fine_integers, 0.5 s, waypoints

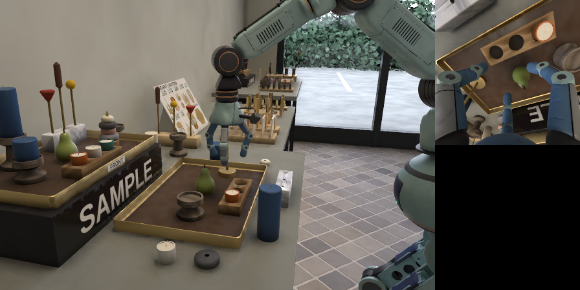R 481 302 122, -1 -2 -100, 66 75 -3, 76, tips 0 -46 146, 40 23 146, -40 23 146. Base. Camera 74 1124 428, 45 -84 -29, -88 -47 1
48137,30194,12208,-11128,-29337,408,7620,0,-4604,14610,3964,2316,14629,-4007,2330,14626,0,0,0

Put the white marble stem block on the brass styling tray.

34850,23036,8407,-19057,-24052,1207,7661,0,-4623,14611,3995,2339,14632,-4082,2280,14629,5,3,0
